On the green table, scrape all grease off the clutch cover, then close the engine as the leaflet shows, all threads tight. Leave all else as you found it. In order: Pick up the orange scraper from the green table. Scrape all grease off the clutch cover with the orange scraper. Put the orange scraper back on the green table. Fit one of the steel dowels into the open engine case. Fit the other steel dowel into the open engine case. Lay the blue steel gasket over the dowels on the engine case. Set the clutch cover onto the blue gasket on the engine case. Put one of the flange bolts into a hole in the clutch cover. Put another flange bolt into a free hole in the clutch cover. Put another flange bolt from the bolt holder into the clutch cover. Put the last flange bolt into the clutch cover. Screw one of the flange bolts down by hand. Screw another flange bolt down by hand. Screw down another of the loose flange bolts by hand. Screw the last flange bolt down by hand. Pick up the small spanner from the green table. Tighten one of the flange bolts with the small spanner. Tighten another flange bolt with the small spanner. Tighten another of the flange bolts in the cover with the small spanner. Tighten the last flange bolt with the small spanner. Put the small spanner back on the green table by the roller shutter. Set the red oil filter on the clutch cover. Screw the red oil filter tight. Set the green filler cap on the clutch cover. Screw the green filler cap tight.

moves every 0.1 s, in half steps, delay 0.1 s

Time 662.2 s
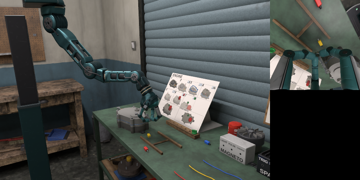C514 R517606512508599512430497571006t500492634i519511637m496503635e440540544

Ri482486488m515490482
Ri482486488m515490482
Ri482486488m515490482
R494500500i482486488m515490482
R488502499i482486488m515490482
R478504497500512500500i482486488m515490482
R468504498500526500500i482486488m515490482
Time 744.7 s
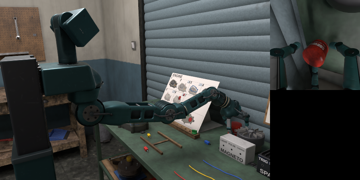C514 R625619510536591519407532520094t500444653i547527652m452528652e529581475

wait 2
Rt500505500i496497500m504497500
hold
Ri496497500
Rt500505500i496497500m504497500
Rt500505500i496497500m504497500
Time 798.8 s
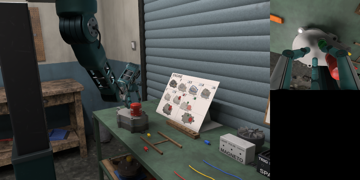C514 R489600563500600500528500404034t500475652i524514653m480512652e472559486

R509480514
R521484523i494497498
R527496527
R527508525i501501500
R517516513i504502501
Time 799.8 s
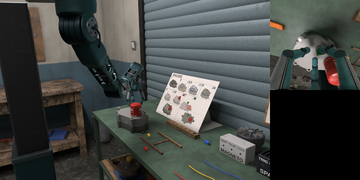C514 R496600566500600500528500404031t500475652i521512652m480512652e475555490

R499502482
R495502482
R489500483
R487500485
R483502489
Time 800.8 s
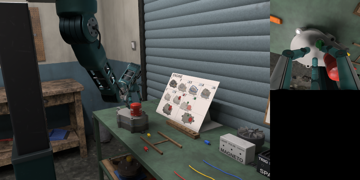C514 R491600562500600500528500404034t500475652i525514654m480512652e472559485

R489500515i493496497
R491500518
R495500524i491495497
R497500528i489494497
R500500534i488493496
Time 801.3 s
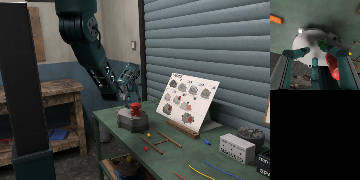C514 R490600563500600499526499404036t500475652i527515653m480512652e472558487

R500500540i487492496
R500500544i486492496
R498498550i485491496
R498498550i484491495
Ri483490495
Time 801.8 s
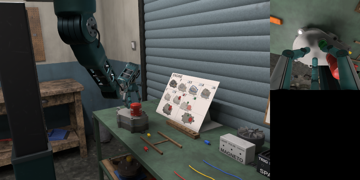C514 R490600564500600497524497403036t500475652i527515654m480512652e472556490

Ri482490494
Ri481489493
hold
R500500544i480488492
R497500530i479488492
R497500514i478488491
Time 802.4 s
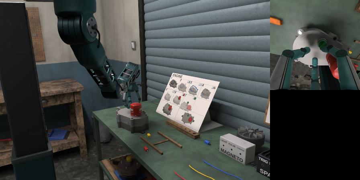C514 R490600564500600497524497403035t500475652i526515654m480512652e472556490

R496500500i479488491
R496498490i480488491
R493486488
R496474492
R502466494i507504503
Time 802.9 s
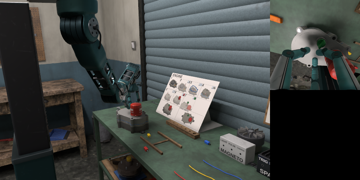C514 R490600562500600500527500404021t500475652i507504647m480512652e472560485

R506464498i515508506
R504476500i515509506
Ri510506504
hold
hold
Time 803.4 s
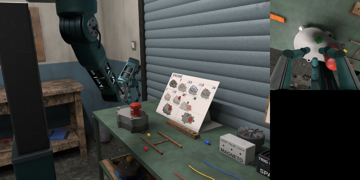C514 R490593561500600500528500404030t500475652i519511651m480512652e472559486

R498498500
hold
hold
hold
R500516500
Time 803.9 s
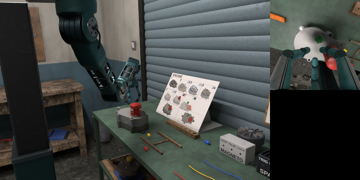C514 R490593561500600500528500404031t500475652i521512652m480512652e472559486

R498532500
R498534500
R498526502
R500518502
R500512502
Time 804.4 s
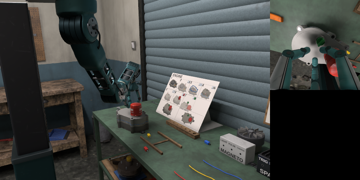C514 R490600561500600500528500404031t500475652i521512652m480512652e472560485

R500504504
R500500508
R501500512
R501500514
R501500518
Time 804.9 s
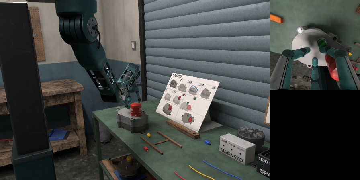C514 R490601562500600500528500404032t500475652i521512652m480512652e472559486

R501500522
R501500526
R502500532
R502500536i498499500
R504500540
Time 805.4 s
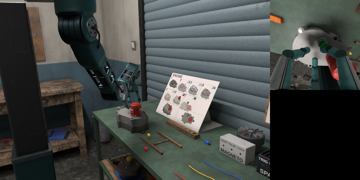C514 R490601563499600498526498404033t500475652i523513653m480512652e472557488

R504500540i496498500
hold
hold
Ri495497499
hold
R504500538i494497499
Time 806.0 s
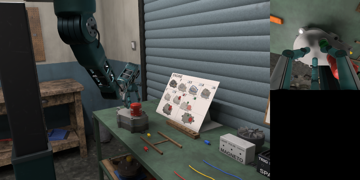C514 R489600564500600497525498403033t500475652i523513653m480512652e472556489

R504500542
R504500544i494496498
Ri493496498
R504500544
Ri492495498
hold
Ri491495498
hold
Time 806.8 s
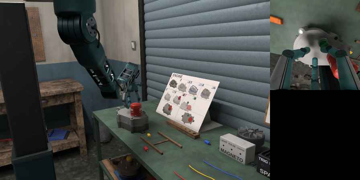C514 R489600564500600497524497403033t500475652i523514653m480512652e472556490

R502500546i490494497
R502502548
hold
Ri489494496
Ri488493496
hold
R502500546
R504500538i487493495
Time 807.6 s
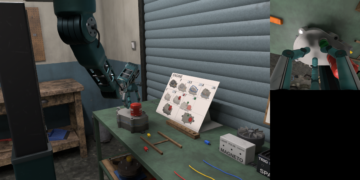C514 R489600564500600497524497403033t500475652i523514653m480512652e472556490

R505500530
R505500520i487492495
R500500510
R500500500
R500496492
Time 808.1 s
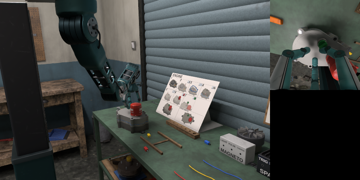C514 R490601563500600499526499403030t500475652i519511652m480512652e472558487

R500488490
R500476492i496498498
R502466494i505503502
R504464496i509505503
R502478498i509505503
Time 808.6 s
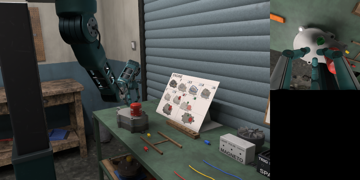C514 R490595561500600500528500404026t500475652i513508650m480512652e472559486

R500492500
R498498502i503502501
hold
hold
hold
R500486500t500494500i506503500m494504500
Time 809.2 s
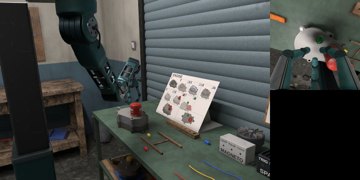C514 R490593561500600500528500404031t500475652i521512652m480512652e473558487

R500468500t500488500i511506500m489506500
R500446500t500488500i511507500m488507500
R500432496
R493430476
R486438455
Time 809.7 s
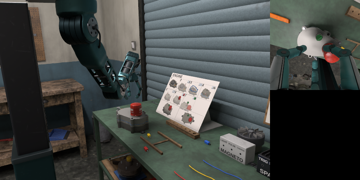C514 R490583561500600500528500404057t500463652i532518652m468518652e474556489

R483452443
R485464445
R488480459
R493496474
R497502488
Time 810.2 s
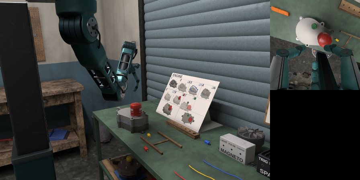C514 R486570549500600501528501404059t500462652i533519652m467519652e473558487

R500500496
hold
hold
hold
hold
